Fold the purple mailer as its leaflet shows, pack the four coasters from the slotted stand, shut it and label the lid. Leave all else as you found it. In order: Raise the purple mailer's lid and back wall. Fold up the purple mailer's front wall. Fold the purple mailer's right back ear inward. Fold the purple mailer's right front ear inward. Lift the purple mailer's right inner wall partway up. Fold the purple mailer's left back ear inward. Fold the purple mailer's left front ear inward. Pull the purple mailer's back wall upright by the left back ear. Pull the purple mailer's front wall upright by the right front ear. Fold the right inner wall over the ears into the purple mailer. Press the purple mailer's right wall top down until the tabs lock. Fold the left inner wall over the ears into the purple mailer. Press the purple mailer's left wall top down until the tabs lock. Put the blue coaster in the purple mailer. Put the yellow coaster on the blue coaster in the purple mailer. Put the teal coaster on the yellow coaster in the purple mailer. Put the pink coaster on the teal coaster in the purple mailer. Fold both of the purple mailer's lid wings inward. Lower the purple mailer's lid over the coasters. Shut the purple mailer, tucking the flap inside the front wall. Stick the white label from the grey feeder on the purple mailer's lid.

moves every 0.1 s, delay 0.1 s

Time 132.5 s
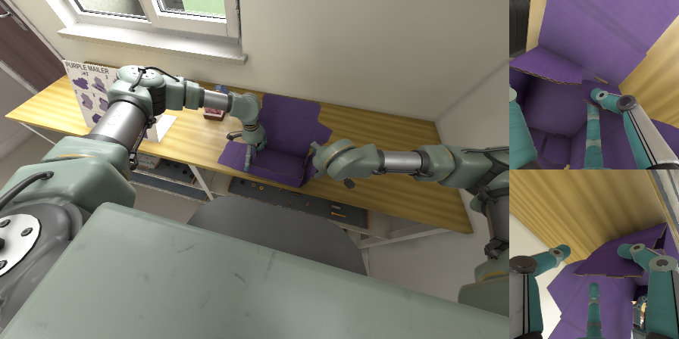C559 R561627338522580556403524503074t500455647i540522646m461522647e616569289 L503651367512599506434503575071t500503647i601442624m491493647e436563340 E515559

Ri499501501
hold
hold
Ri498500500
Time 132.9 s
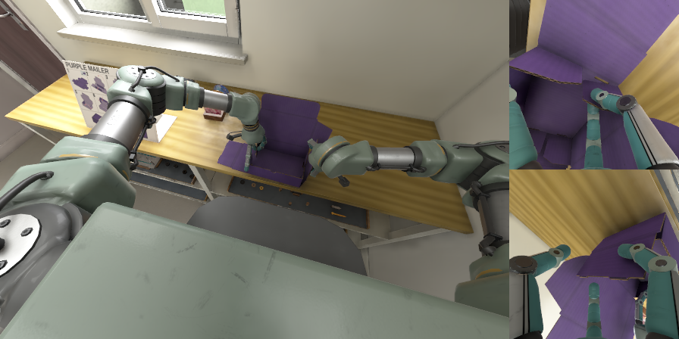C559 R560627338522580556403524504074t500455647i540523647m461522647e615569290 L503651367512599506434503575071t500503647i601443624m491493647e435563340 E515559

hold
L499502498
Ri498500499 L499504497
L499506497
L499507497t500504498m509508495
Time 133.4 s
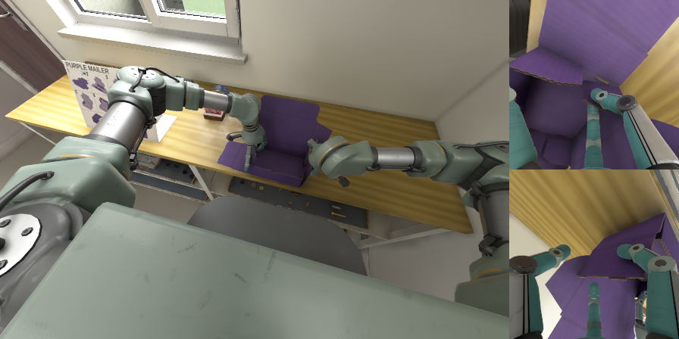C559 R560627338522580556403524504073t500455647i538522647m461522647e615569290 L503652366512599506434503575071t500503647i601442623m491493647e436564340 E515559

L499509498t500505498m510510493
Ri500501500 L499509498t500505497m510511492
Lt500501496m510511492
Ri501502500 L499506500t500497497
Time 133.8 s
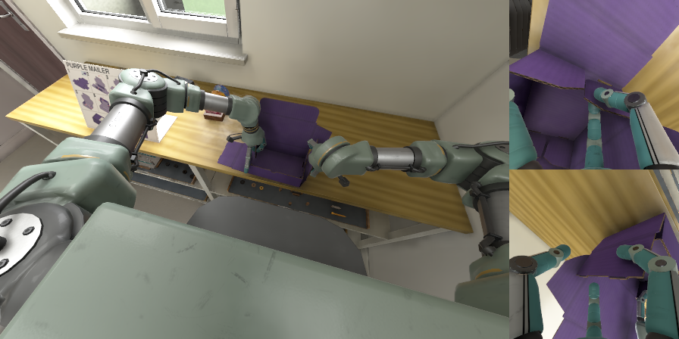C559 R560627339522580556403524504073t500455647i538522646m461522647e615569291 L503653366512599505434504575074t500510643i602442622m493498644e436565341 E515559

Lt500492499m510508494
hold
hold
Lm504502499
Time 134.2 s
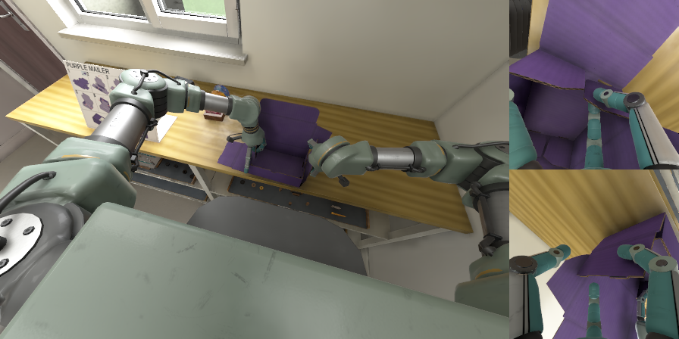C559 R560627339522580556403524504074t500455647i539522646m461522647e615569291 L503653366512599505434504575073t500507645i602441622m493496645e436565341 E515559

R499499500 Lm507504497
R494499505500500501500 Lm510506495
R487499511500500502500 Li498501502m510508494
R482498517500500503500i500501501 Lm509510494
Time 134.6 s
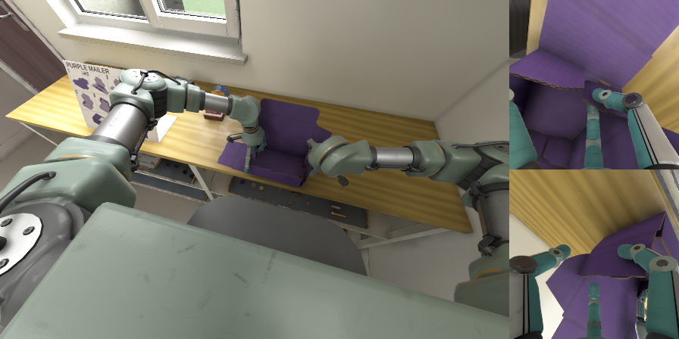C559 R559627340521580556403523504074t500455647i540523646m461522647e613569292 L503653366512599506434504575073t500506644i602441621m493494646e436565341 E515559

R481499519499500503500 Lm509511493
R486502516498502508500
R493506510496504514500i497502500
R499508506495506519500i496504500
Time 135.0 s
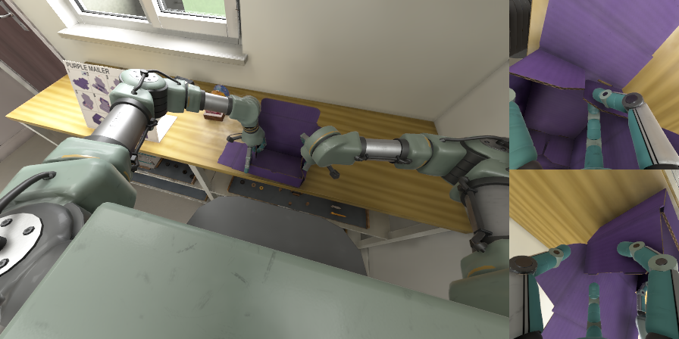C559 R554627345517582554402518504075t500455647i542519647m461522647e610570294 L503653366512599505434504575073t500506645i602441622m492495646e436565341 E515559

R502509504494507521500
R502510503494507522500i497506500
R502510503494507522500i497507500
R502511503494508521500i498508500
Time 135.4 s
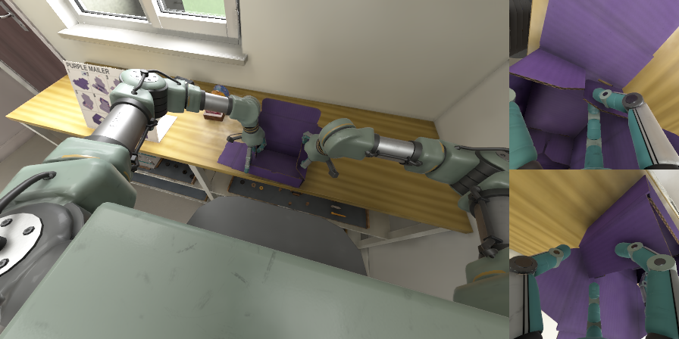C559 R554631347498589546401491512072t500455647i538519646m461522647e617574287 L503653366512599505434504575073t500507645i602441622m492495646e436565341 E515559

R502511504494508521500i498509500
R501511504494508521500i500509501
R502511503494507521500i501508501
R502511503494507521500i502507501
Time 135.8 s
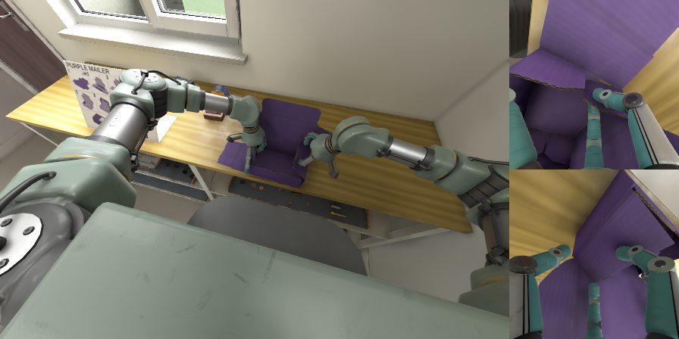C559 R554634348482589541406472521072t500455647i536523646m461522647e620577282 L503653366512599505434504575073t500507645i602441622m492495646e436565341 E515559

R502512503493507521500i503505501
R502512503493508521500i504504501
R502512503494508521500
R501512503494508521500i504503500
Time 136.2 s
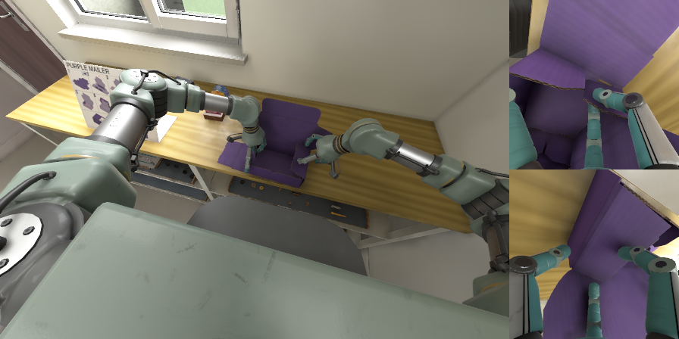C559 R555638349461585536420449533074t500455647i537525647m461523647e624582275 L503653366512599505434504575073t500507645i602441622m492495646e436565341 E515559

R502512503494507520500i504502500
R502509502496505515500i503501500
R501506501498503508500i502500500
R500503501499502503500i501498500
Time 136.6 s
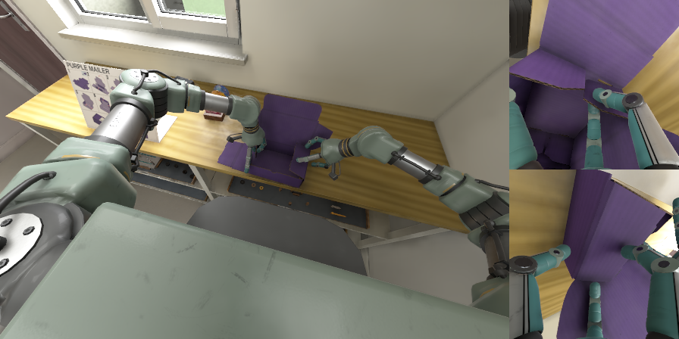C559 R555641349447577534434437540076t500455647i541528647m463523647e625586271 L503653366512599505434504575073t500507645i602441622m492495646e436565341 E515559

Ri499496500m497499500
Ri499495500m496499500
Ri498495500
R498503501500495496500i497494500m495498500
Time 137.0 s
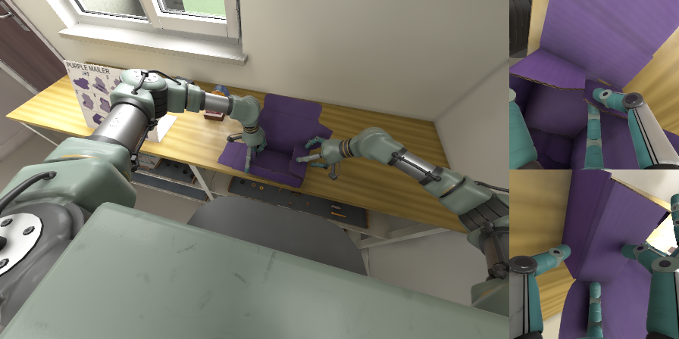C559 R555641350446577535435436541075t500455647i541526646m464523647e625586271 L503653366512599505434504575073t500507645i602441622m492495646e436565341 E515559

R495505502501488492500i497494500m494498500
R492507503502483489500i497494500
R491508503503481488500m495501500
R490508503503481487500i499495501
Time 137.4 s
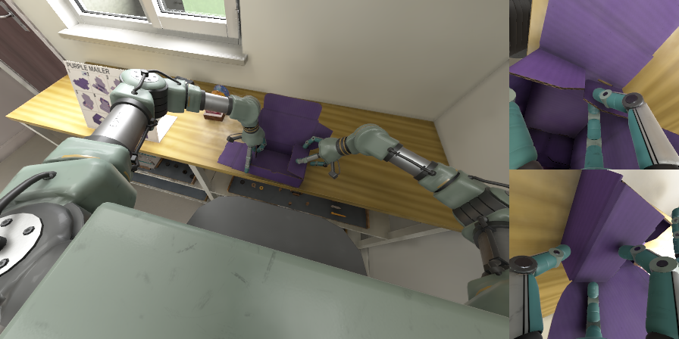C559 R553643351449581529424442528072t500455647i538523646m461520646e622586276 L503653366512599505434504575073t500507645i602441622m492495646e436565341 E515559

R490509502503482486500i500495501m495502500
R490509501504486483500i502495501m496503501
R491510499505490481500
R492510498506492479500i504498500m498502500
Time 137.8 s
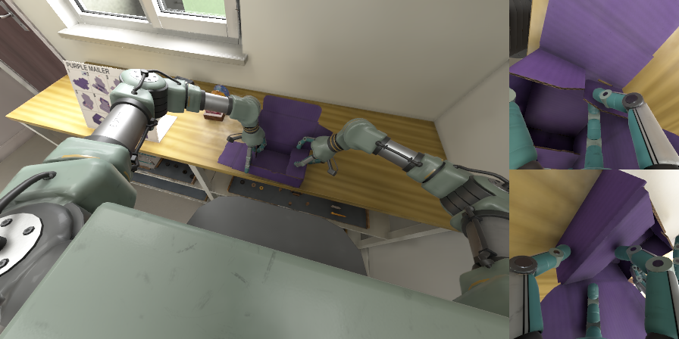C559 R550646351459588525411456511073t500455647i536520647m458523647e617584282 L503653366512599505434504575073t500507645i602441622m492495646e436565341 E515559

R493509498507492479500i505499500m501501500
R495508498508490480500i505500500m503500499
R496507497508489482500i505500500
R499505494508496485500i505500500m502499500
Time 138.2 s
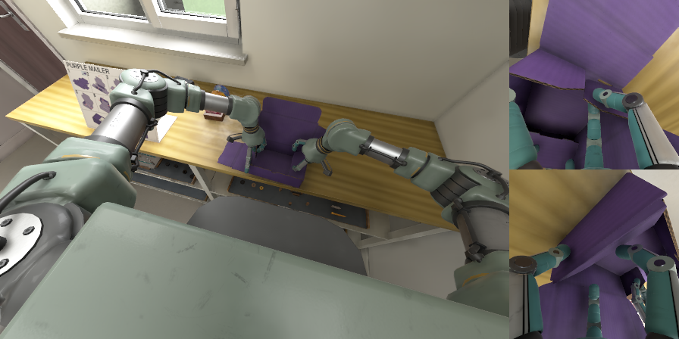C559 R549648351477593529403477498074t500454647i538521646m460523646e613583286 L503653366512599505434504575073t500507645i602441622m492495646e436565341 E515559

R500502493508506489500t500501500
R502500492509515492500
R502499491509519494500i504500501
R502498491509520494500m501500500
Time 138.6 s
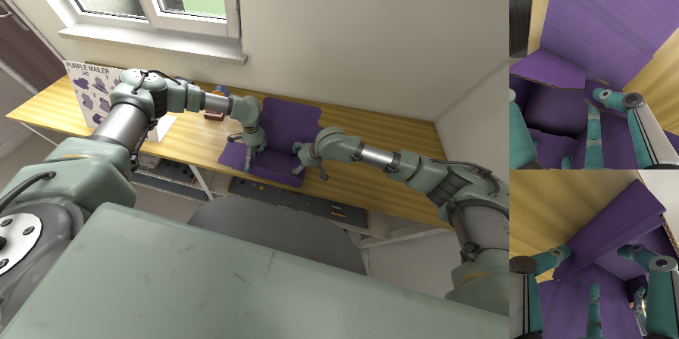C559 R549649349491591540401487508074t500455647i539522646m460523647e612585286 L503653366512599505434504575073t500507645i602441622m492495646e436565341 E515559

R502498491509520494500
R503498492509520496500
R503499492509520499500
R503500492508519502500i502499500
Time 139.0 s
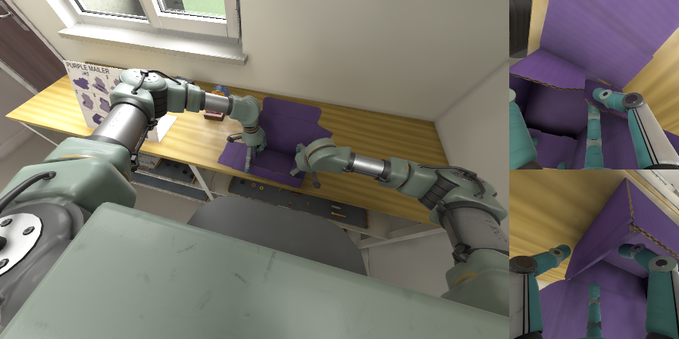C559 R551648346506587549405489530075t500455647i540523647m461523647e610589286 L503653366512599505434504575073t500507645i602441622m492495646e436565341 E515559

R503501491508519504500
R503502491508520505500i501498500
R503502491508520506500
R503502491508520506500e495516492
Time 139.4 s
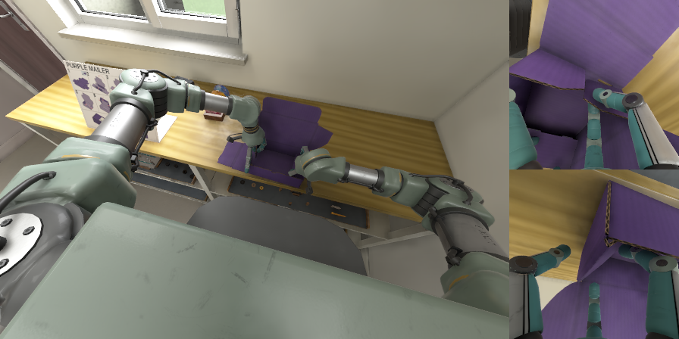C559 R552648344513582555416480550075t500455647i541523647m461523647e608595284 L503653366512599505434504575073t500507645i602441622m492495646e436565341 E515559

R503502492508519506500i500498500
R502501494506514504500i500498499
Ri499498499
hold
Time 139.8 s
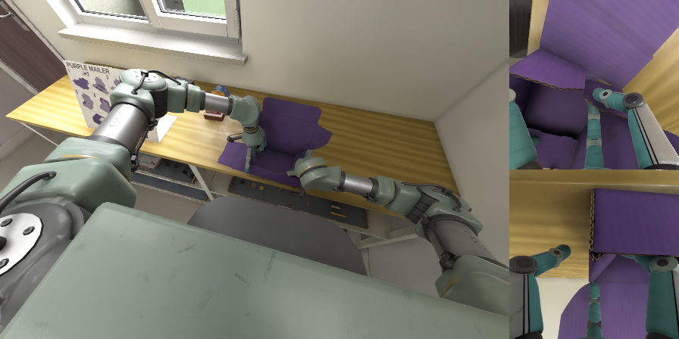C559 R553649342519579558427471562076t500455647i541523646m461523647e607599281 L503653366512599505434504575073t500507645i602441622m492495646e436565341 E515559

Ri498498500
Ri497498500
Rt500505500i501501500m494503500
Rt500511502m486508500
Rt500507503i490494500m486508499
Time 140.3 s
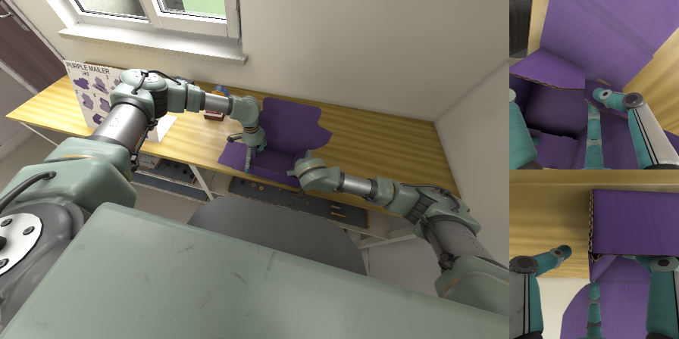C559 R553649342519579558428471563077t500460647i541524646m455526647e607599281 L503653366512599505434504575073t500507645i602441622m492495646e436565341 E515559

Rt500507503i492495501m486508498
Rt500509502m486508497
Rt500511501m486508497
Rt500513499m486508495
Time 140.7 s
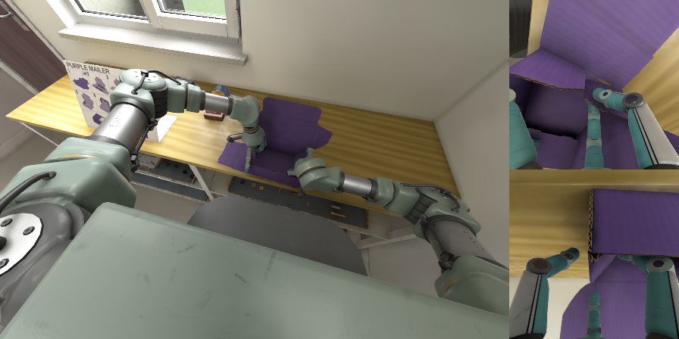C559 R553649342519579558428471563079t500471651i536522647m438536645e607599281 L503653366512599505433504575073t500507645i602441622m492495646e436565341 E515559

Rt500515498m486508495
Rt500515497m486508494
Rt500512497m489506495
Rt500511496m492505496
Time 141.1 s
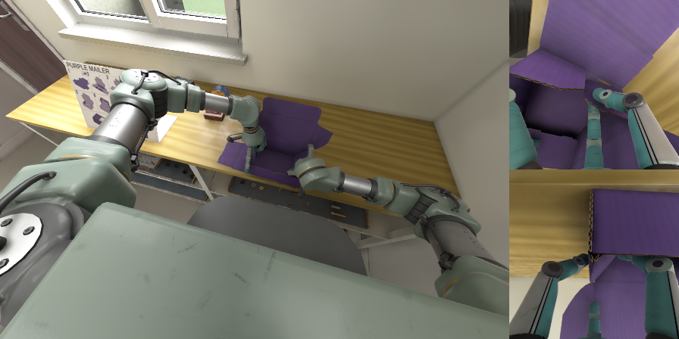C559 R553649342519579558428471563081t500485649i536523648m423545639e607599281 L503653366512599505433504575073t500507645i602441622m492495646e436565341 E515559

R500499500t500515494m494504497
Rt500518492i497496500m495503498
Rt500519491m495503498
Rt500517490m495502497
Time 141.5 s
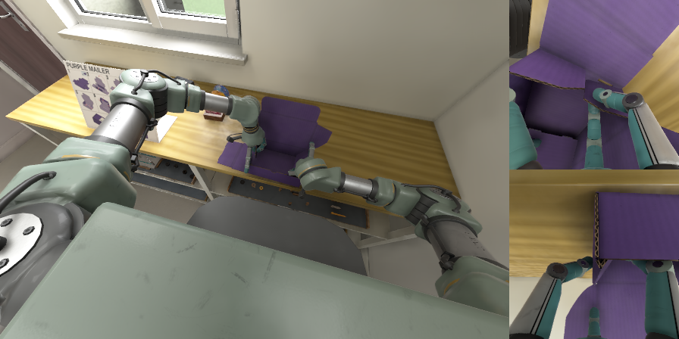C559 R554649342519579558428471563082t500494646i536523648m414550635e607599281 L503653366511599505434504575073t500507645i602441622m492496646e436565341 E515559

Rt500514491m495503497
hold
R494500501501500502500
R495504500501499504500
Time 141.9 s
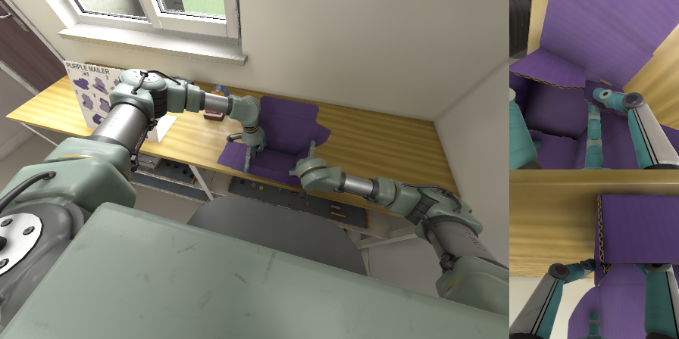C559 R554649342519579558428471563084t500497644i535523648m409553632e607599281 L502653366511599505434504575073t500507645i602442622m492496646e436565341 E515559

R495509500502498507500
R496511500502498508500
R495512500502498509500
R495513500502497509500
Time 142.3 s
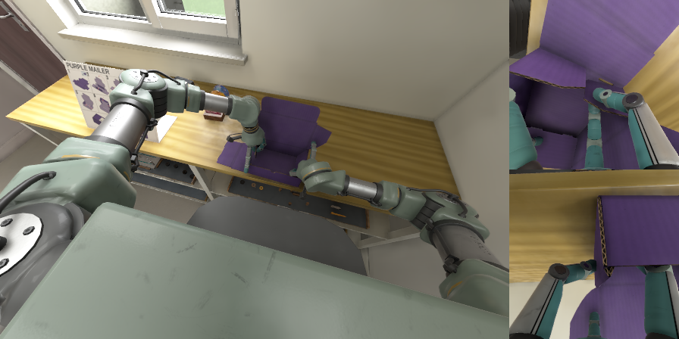C559 R554652342513579560430464562082t500499642i534522648m409553632e610600277 L502653367511599506434503575073t500507645i602442622m492496646e435565341 E515559

R494513500501497508500
R493511500t500485508m496502497
Rt500479510m495502497
Rt500479509m495501496
